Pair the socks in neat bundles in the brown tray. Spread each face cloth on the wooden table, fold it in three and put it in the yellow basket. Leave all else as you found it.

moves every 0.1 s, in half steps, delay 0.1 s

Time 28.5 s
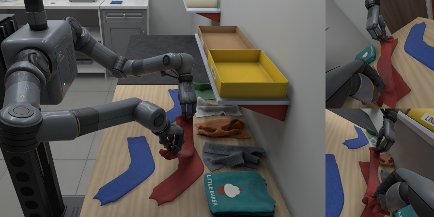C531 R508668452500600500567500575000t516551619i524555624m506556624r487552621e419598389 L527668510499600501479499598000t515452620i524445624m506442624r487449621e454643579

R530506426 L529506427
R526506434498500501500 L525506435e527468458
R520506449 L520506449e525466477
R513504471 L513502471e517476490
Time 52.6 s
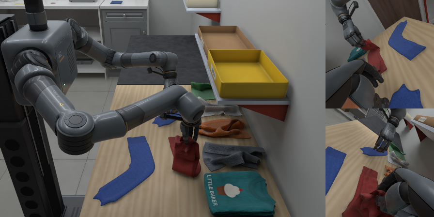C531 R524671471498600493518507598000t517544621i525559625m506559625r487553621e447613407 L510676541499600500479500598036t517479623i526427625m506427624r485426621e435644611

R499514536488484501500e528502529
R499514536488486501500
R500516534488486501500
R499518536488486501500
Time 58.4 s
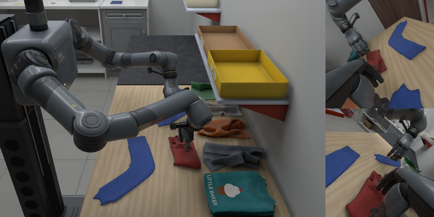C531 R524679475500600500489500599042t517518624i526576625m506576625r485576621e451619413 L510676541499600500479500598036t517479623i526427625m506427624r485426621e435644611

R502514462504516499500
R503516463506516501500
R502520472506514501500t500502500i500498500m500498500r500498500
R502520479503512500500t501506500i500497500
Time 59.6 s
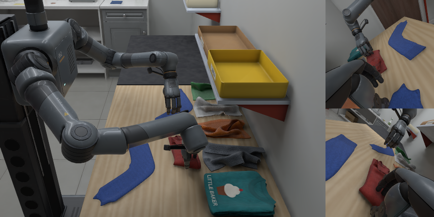C531 R524691466501600507508493599034t517522624i526572625m506574625r485574621e445624409 L510676541499600500479500598036t517479623i526427625m506427624r485426621e435644611

Rt500498500
hold
R500500500i500501500
hold
R500504500
R498506501
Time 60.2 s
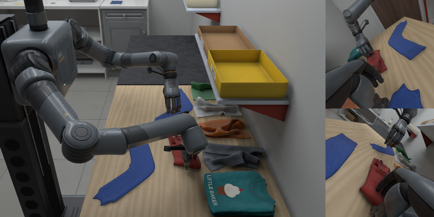C531 R524692466501600507508493599036t517521624i526573625m506573625r485573621e445625409 L510676541499600500479500598036t517479623i526427625m506427624r485426621e435644611

R498506501
R501506502
R500506500
R500506500
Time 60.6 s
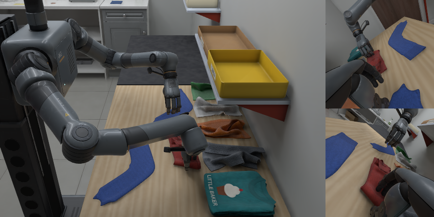C531 R524693466501600507508493599036t517521624i526573625m506573624r485573621e445625410 L510676541499600500479500598036t517479623i526427625m506427624r485426621e435644611

hold
R500504500
R500506500
hold
hold
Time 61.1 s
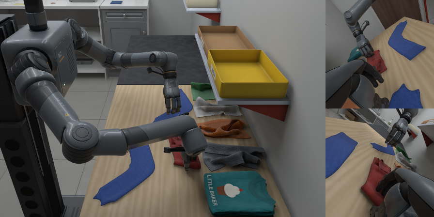C531 R524694466501600507508493599035t517521624i526572625m506572624r485573621e445626410 L510676541499600500479500598036t517479623i526427625m506427624r485426621e435644611

R500506500t500502500i500498500m500498500r500497500
Rt500507499i500497500m500499500r501494500
R500506503t500502500i500498500m500499500r500497500
R501506504t500505499i500497500m500499500r500495500
R501506504t501514496i499492498m500496499
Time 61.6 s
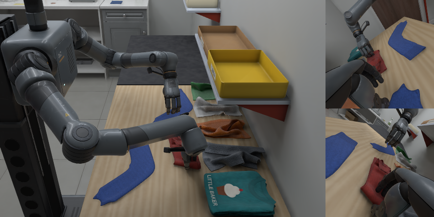C531 R524694467501600507508493599029t517525623i526569624m506570624r485569621e445626410 L510676541499600500479500598036t517479623i526427625m506427624r485426621e435644611

R500506503t500503500i500497500m500497501r500498500
R500506503t500500501i500497500m500497501r500497500
R500506503t499497502i500498501m500498501
R501506504t500503500i500498500r500496500
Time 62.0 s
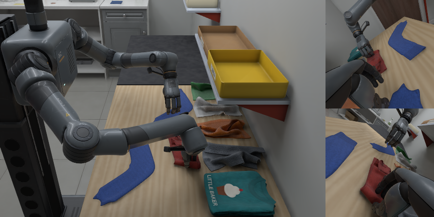C531 R524694468501600507508493599020t517529623i525565624m506566624r486565621e445626411 L510676541499600500479500598036t517479623i526427625m506427624r485426621e435644611

R501506504t502520494i499490497m500495499r500496500
R501508504t504533486i499483494m500491497r500496500
R501506504t504532484i499482493m500490496
R500504503t504524488i499484494m500491497r500497500
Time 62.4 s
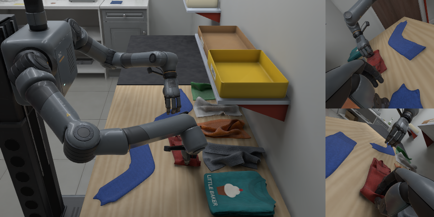C531 R525694469501600507508493599002t517542620i525560623m506561623r486561621e446626411 L510676541499600500479500598036t517479623i526427625m506427624r485426621e435644611

R500506503
R499506506t504524488i499483494r500498500
R499506506t504525487i499482493m500491497r500497499
R499506506t504526487m500490497
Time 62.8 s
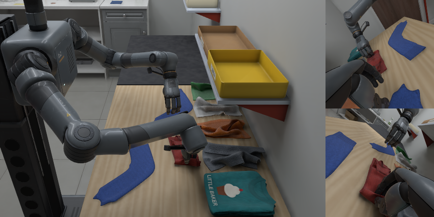C531 R525694469501600507508493599001t517542620i525559623m506560623r486558621e446626411 L510676541499600500479500598036t517479623i526427625m506427624r485426621e435644611

Rt504527486i498481492r500497500
hold
R500506503m500490496
Rt504528485i498480492
hold
Rr500499500
Rm500490496r500498500
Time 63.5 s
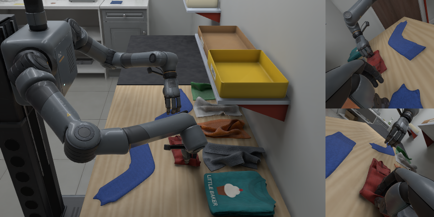C531 R525694470501600507508493599001t517541621i525558624m506559624r487554622e446626411 L510676541499600500479500598036t517479623i526427625m506427624r485426621e435644611

Rt505529485
Ri498480491
Rm500490496
R500504503t504530484m500489496 L500500503500496500500
R500496503 L497498507500492500500
R499486506497496502500i498479491r500499499 L497498512500484500500
R498474511494494502500m500489495 L494496519502478499500
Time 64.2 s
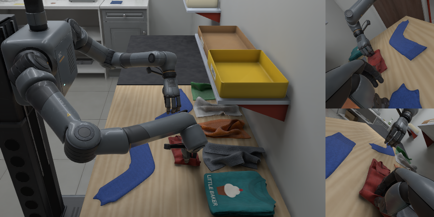C531 R525692470500600506507494600000t517542621i525559624m506558624r487554621e446626411 L510676542499600500473500596036t517479623i526427625m506427624r485426621e432645612

R499468516494494502500r500499500 L491496521500474497500
R499468516493494500500r500499500 L491496521499474498500
R500470520491492501500t505531484 L491496521500474500500
R498472521488492501500 L492496520500474500500
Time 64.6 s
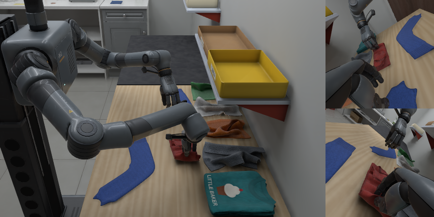C531 R524686474499600501502499600000t517542621i525559624m506558624r487553621e449623412 L508675547500600500455500589036t517479623i526427625m506427624r485426621e426646616

R499474526487492499500i498478490m500488495r500499500 L494498522500474500500
R498474528487492499500t505531483 L494498522500476500500
R496476532484490499500i498477490r500498500 L494496522500476500500
R496478535482490499500 L494496522500476500500
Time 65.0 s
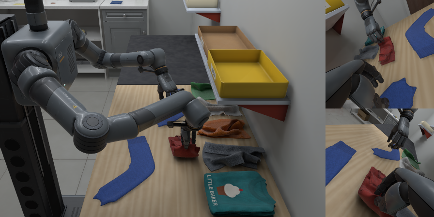C531 R524680479500600490495510599000t517542622i525559625m506558625r487552621e453620415 L507674551501600500439501579036t517479623i526427625m506427624r485426621e420647618

R496482535482490499500 L495498521501474502500
R496486535482492499500t505532482m500488494 L496498518500474500500
R496492535482492499500 L496498515500474500500
R496496535483490497500 L495498514500474500500
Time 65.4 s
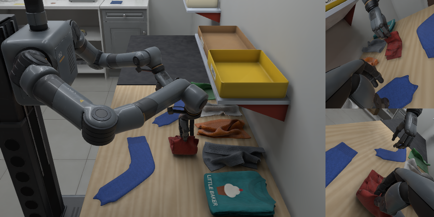C531 R523677486502597477489523597000t518542622i525558625m506558625r487551621e458617421 L506674555500600500425500566036t517479623i526427625m506427624r485426621e415648618

R496502535483490497500 L497496512500474500500
R493508535483492497500e520492530 L497496512500474500500
R493508535483492497500e522490534 L497496512502474499500
R493510535483490497500 L497498510501474502500
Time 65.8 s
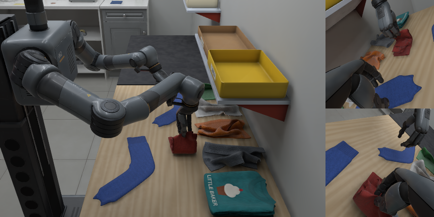C531 R522678493506594465483535592000t518542622i525558625m506558624r487551621e463616428 L505673558501600500414501550036t517479623i526427625m506427624r485426621e411650617

R493514535483490497500 L497498507501474502500
R495516534485492496500 L496496505500474500500
R494518532485494496500 L495498504500474500500
R494516529485494496500 L496500501500474500500
